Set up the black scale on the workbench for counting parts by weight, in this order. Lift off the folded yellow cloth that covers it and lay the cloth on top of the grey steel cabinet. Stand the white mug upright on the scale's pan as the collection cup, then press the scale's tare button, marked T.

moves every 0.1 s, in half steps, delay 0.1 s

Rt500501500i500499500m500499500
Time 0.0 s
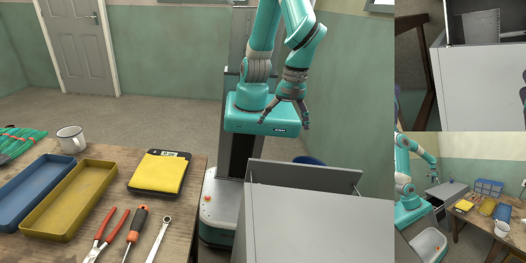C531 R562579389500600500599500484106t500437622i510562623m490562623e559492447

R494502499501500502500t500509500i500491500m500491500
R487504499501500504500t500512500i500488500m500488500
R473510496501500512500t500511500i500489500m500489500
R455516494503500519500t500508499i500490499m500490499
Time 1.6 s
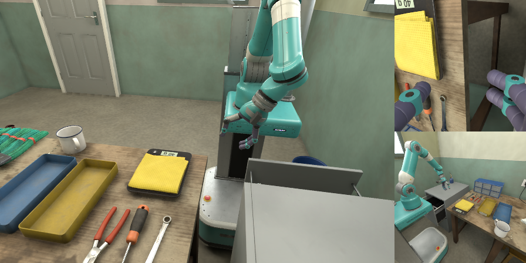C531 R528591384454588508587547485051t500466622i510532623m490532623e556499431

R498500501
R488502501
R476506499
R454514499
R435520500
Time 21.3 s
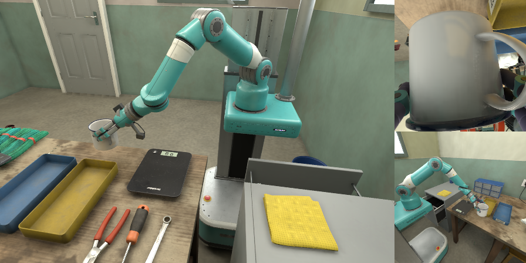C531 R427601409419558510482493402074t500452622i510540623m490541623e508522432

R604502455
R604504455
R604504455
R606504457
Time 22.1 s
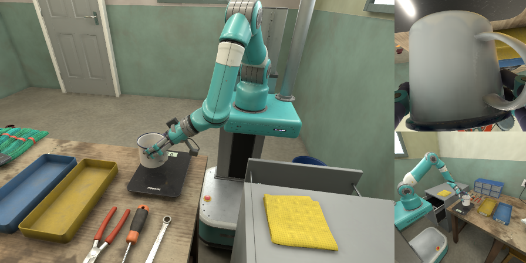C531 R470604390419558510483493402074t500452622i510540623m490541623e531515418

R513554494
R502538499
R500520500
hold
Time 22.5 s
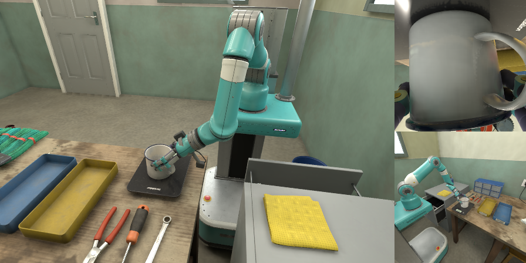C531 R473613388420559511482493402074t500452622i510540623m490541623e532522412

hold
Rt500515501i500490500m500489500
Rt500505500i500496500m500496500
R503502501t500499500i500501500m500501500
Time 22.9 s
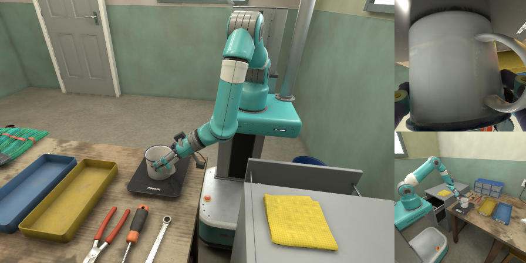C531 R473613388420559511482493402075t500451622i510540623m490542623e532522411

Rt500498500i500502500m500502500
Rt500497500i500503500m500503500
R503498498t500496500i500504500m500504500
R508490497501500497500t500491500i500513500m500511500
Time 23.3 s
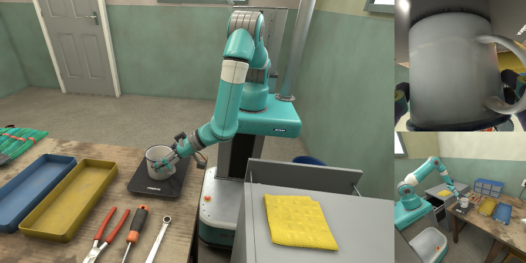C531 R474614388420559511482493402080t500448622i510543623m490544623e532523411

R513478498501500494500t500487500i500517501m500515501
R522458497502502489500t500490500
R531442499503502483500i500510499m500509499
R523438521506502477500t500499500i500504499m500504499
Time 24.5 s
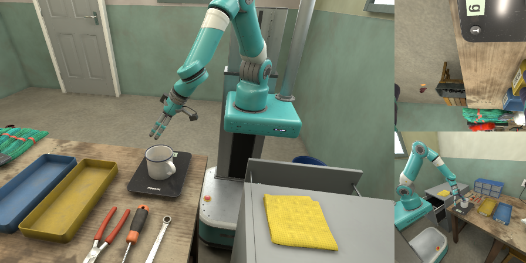C531 R469599421454586521478511403106t500436622i510562623m490562623e529502438

R470554563505502485500
R483572535503500491500
R496572512
R501556502
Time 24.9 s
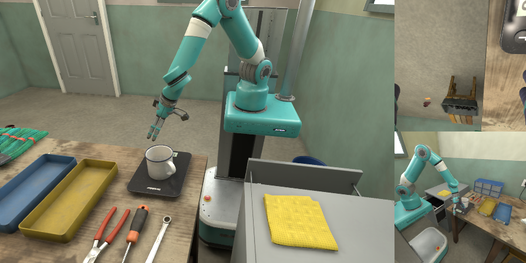C531 R464611432463590523478516404106t500436622i510562623m490562623e519506441

R502534499
R502516499
R502504499500500500500
R500500500
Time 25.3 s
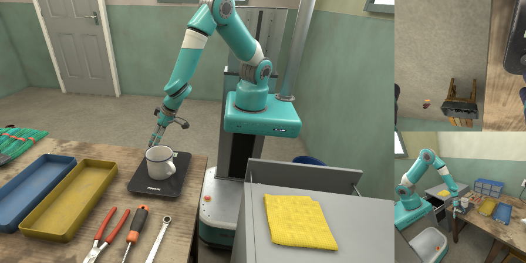C531 R465618432463590523478516404106t500436622i510562623m490562623e515511438

hold
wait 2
R499506498
R499512498
R499516498
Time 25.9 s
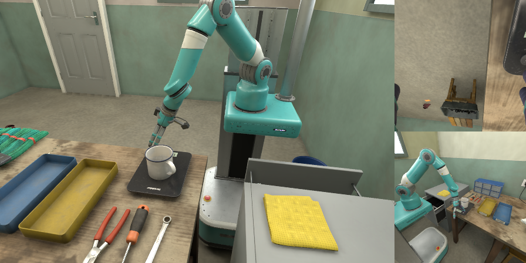C531 R465618432463590523478516404106t500436622i510562623m490562623e514511438

R500518500
R500516500
R501512502
R501510502
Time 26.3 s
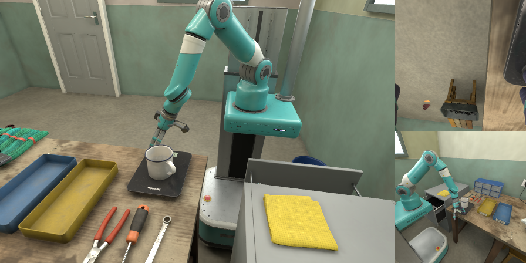C531 R464621432463590523478516404106t500436622i510563623m490562623e513513437

R500512500
hold
R500510500
hold
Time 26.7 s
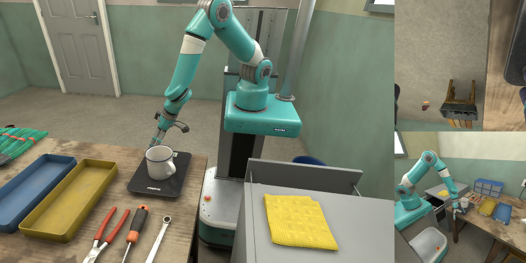C531 R465622432463590521477513404106t500436622i510563623m490562623e512513437

hold
R500500500i500500501
R501488502
R499464503i500499501
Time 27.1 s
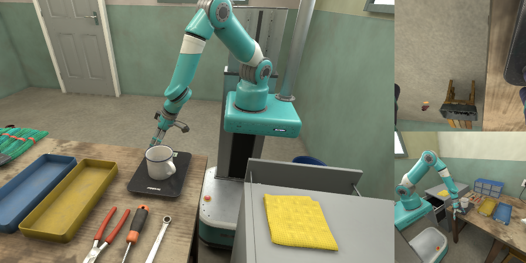C531 R464621432463590522478514404106t500436622i510563623m490562623e512513438

R502444506
R503436515
R504436524i500500499
R504438531
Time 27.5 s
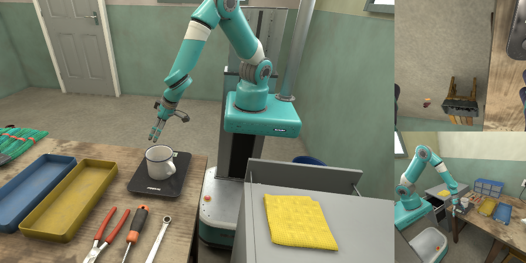C531 R465610434463590523478515404106t500436622i510562624m490562623e518507441

R506442534
R504446536i500501500
R505450533
R502464525
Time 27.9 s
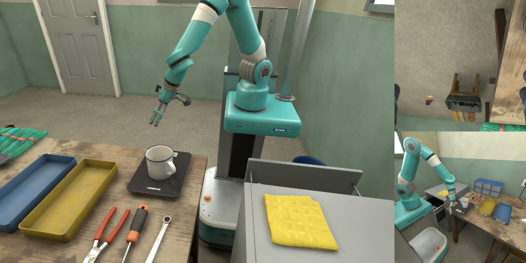C531 R466598442463590523478515404106t500436622i510563623m490562623e526499449

R501476516
hold
hold
hold
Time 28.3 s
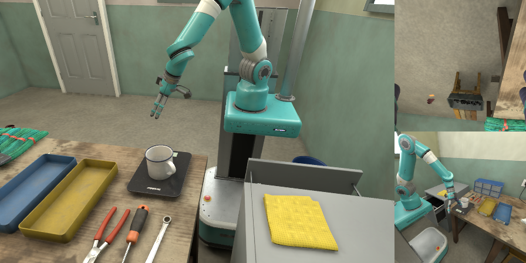C531 R467593445463590523478516404106t500436622i510563623m490562623e530496453

hold
hold
hold
hold
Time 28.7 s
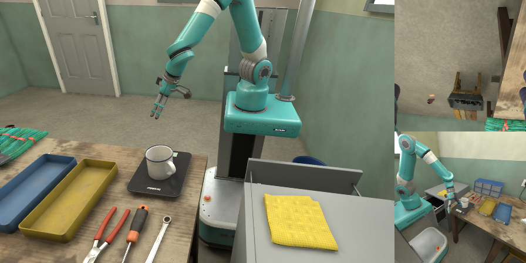C531 R467593445463590523478516404106t500436622i510563623m490562623e530497453

hold
hold
hold
hold
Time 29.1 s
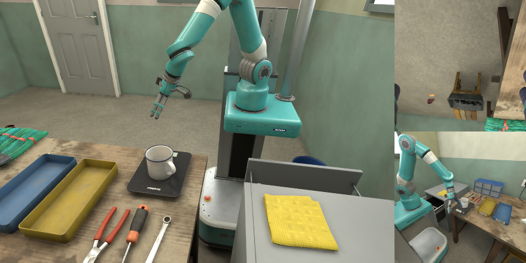C531 R467593445463590523478516404106t500436622i510563623m490562623e530497453

done
